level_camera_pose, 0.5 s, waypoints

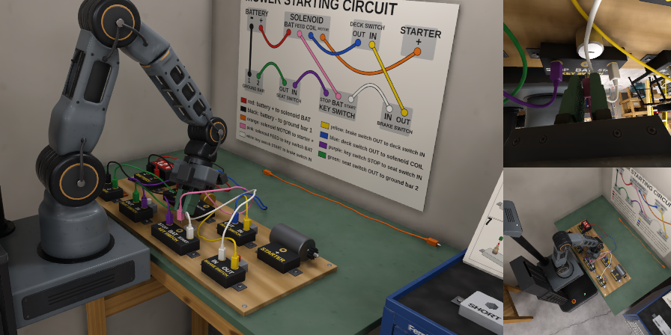R -132 510 1086, -23 87 -43, 88 0 -48, 12. Base. Camera 1448, 2 35 94, 100 -4 0
R467628522477587457588500452012 B500500500

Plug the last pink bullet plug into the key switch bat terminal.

R466633521477588457588500453000
